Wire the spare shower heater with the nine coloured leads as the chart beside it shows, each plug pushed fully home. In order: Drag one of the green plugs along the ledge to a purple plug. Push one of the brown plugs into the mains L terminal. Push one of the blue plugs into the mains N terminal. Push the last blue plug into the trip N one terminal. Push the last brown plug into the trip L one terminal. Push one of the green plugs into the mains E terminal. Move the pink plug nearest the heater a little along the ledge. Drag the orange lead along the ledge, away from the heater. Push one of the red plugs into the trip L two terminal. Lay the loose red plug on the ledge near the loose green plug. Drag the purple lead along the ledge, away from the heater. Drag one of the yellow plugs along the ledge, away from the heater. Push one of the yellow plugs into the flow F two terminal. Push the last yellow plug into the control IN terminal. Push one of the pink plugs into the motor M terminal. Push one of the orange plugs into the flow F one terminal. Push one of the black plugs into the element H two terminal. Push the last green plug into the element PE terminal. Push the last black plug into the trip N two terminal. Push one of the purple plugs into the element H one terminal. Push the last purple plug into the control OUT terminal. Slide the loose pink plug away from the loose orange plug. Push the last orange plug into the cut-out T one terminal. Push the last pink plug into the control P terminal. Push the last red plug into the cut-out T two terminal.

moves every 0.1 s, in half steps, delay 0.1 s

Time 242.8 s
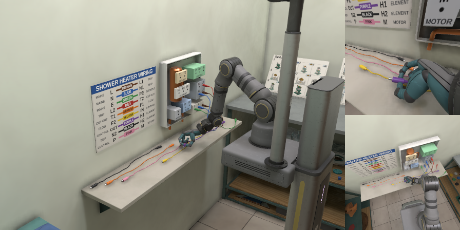C522 R517702652464573442415500553002t514526591i520544592m506538553e570596645

R528486462500504500500
R539490439500508500500
R535496412500508500500
R519498391500508500500
R485500381e471488459
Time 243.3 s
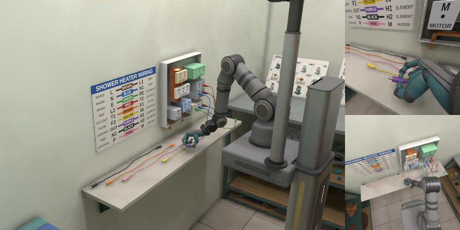C522 R523700642462573444417500556003t515526591i521544592m506538553e571591641

R455500379e459494448
R432500381
R422500383
R417500383
R417500383
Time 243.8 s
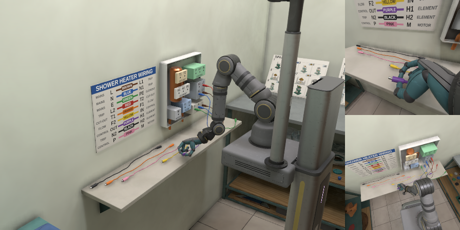C522 R512700619461573444418500558003t515526591i521544592m506538553e563591631

R415500384
R414500386t503508496i497491494
R411500387t503510495i497490493
R411500387t503511495i498489493
R411502387t502512494
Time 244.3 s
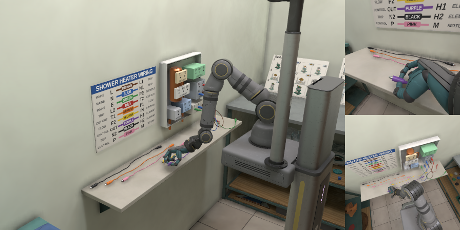C522 R495701596461573444418500557003t516526590i517545592m506538553e555594618

R411500387t502513494i502487492
R411500387e469530418
R411500387
R412504389i503488492
R412510389
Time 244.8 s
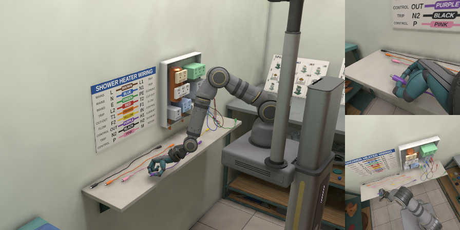C522 R478701574461573444418500557002t518526590i516544593m506538553e549600603

R415516393
R417520398
R426520410
R437518424
R453520446
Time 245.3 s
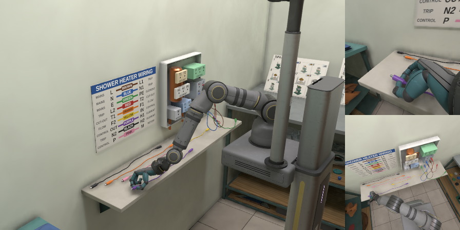C522 R461705554461573444418501558002t518526590i516544593m506538553e545612588

R469520464t500513494i503487491
R483516480
Rt499511495i502489493
Rt499507497i502492495
Rt499506498i501493496
